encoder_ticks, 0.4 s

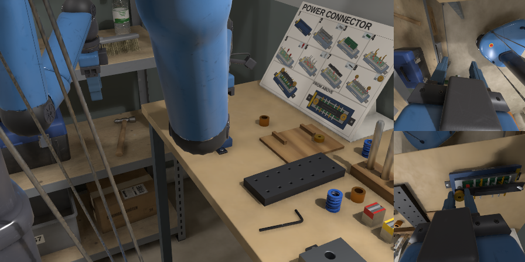R joints -37 19 91 0 -110 -125, 453 61 82, 0 0 -100, 31 95 0, 25. L joints 34 -9 129 0 -114 -69, 324 383 106, 9 6 -99, -56 -82 -10, 54. Torso joints 780. Base. Camera -201 -511 545, 62 60 -50, 69 -72 -2
1632,2264,3081,2047,801,623,25,2440,1942,3520,2048,753,1264,54,780,0,0,2048

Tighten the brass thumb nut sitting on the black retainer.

1632,2264,3079,2047,801,1204,0,2440,1942,3519,2048,753,1264,54,780,0,0,2048
